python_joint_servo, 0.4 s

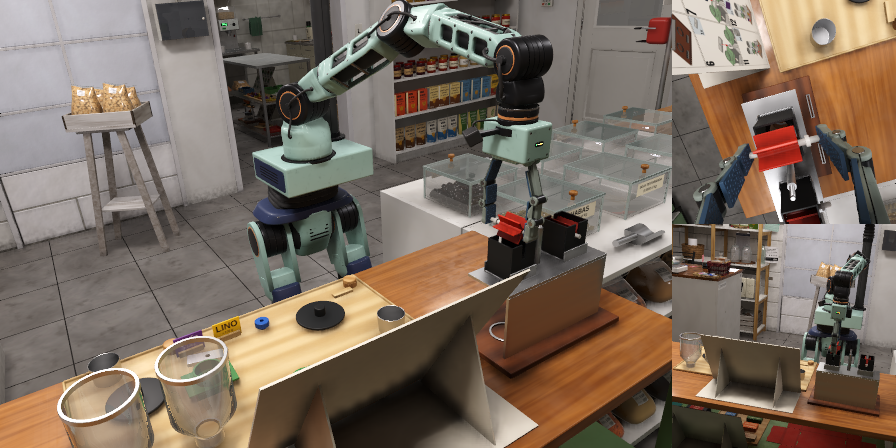R joints -23 58 -42 53 34 80 82, 676 58 252, -1 -1 -100, -100 3 1, 85. Torso joints 439. Base. Camera 1256 -618 647, -80 45 -41, 52 85 -8
arm.servo_j([-0.401, 1.004, -0.736, 0.923, 0.600, 1.403, 1.428])
arm.gripper.move(0.085)
torso.move(0.439)
base.move(0.000, 0.000, 0.000)

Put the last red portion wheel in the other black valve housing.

arm.servo_j([-0.409, 1.010, -0.744, 0.940, 0.612, 1.387, 1.420])
arm.gripper.move(0.076)
